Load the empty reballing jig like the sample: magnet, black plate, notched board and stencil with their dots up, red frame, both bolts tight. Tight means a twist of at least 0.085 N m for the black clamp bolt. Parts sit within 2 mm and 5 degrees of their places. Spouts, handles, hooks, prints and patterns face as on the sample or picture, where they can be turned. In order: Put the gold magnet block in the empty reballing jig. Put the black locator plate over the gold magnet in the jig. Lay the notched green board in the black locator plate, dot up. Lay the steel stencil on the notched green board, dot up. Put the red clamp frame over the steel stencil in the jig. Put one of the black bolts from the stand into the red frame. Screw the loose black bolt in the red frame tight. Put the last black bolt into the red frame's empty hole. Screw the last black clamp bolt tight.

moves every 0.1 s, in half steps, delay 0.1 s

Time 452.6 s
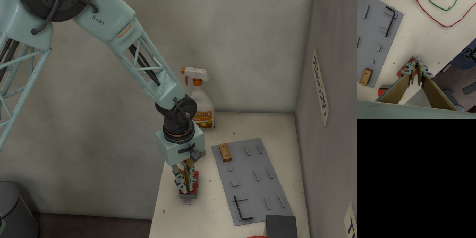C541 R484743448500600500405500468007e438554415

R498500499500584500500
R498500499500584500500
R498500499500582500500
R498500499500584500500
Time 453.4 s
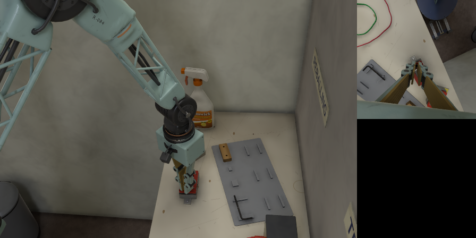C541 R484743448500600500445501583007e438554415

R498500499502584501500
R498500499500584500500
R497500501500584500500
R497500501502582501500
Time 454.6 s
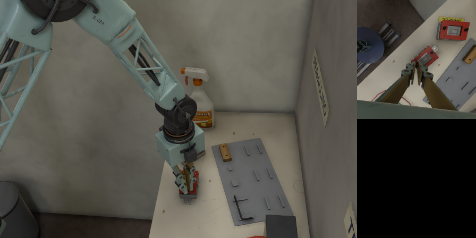C541 R484743448500600500592500540007e438554415

R499500502500550500500
R500500500502528501500
hold
hold
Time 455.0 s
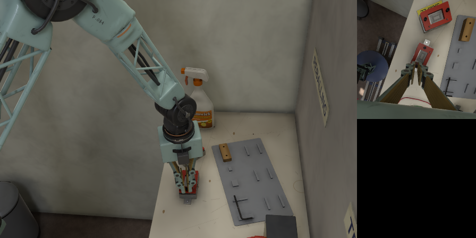C541 R484743448500600501599500511008e438554415

R498500499498502499510
R498500499497502501506
R498500499499500502500
R500500500500500500500
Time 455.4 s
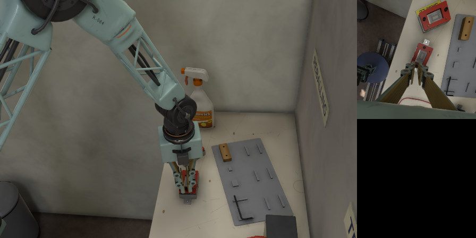C541 R484743448500600500599500510017e438554415

R500500500
R499494502
R502486501
R500470500
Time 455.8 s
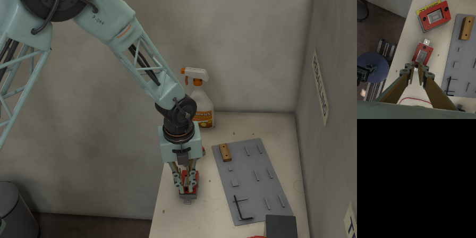C541 R484742448500600500599500510014e438553415

R500456500500500500521
R500450500
R500448500500500500536
R500448500
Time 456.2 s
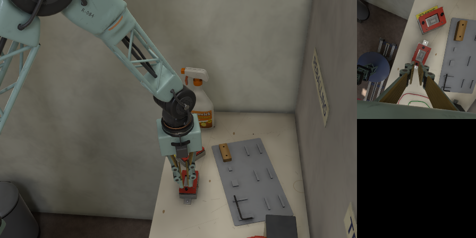C541 R484732448501600500599499510014e432547411

R500446500
R500448500
R500454500
R500466500
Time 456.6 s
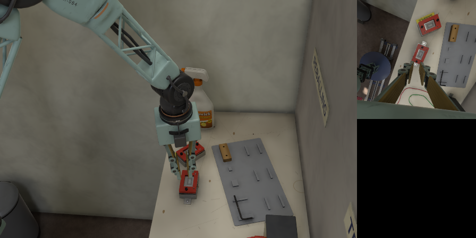C541 R484722448501600500599499510036e426541406

R502480501
R502490501
hold
hold
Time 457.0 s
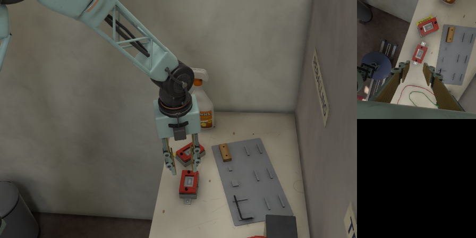C541 R484718448500600500599500510050e424540405

hold
hold
hold
hold
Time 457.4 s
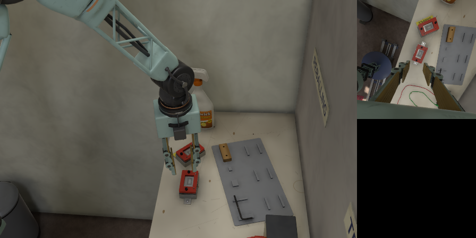C541 R484718448500600500599500510050e424540405

hold
hold
hold
hold
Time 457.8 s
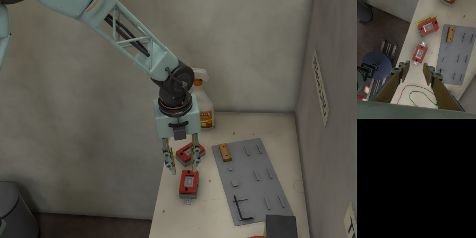C541 R484718448500600500599500510050e424540405

done
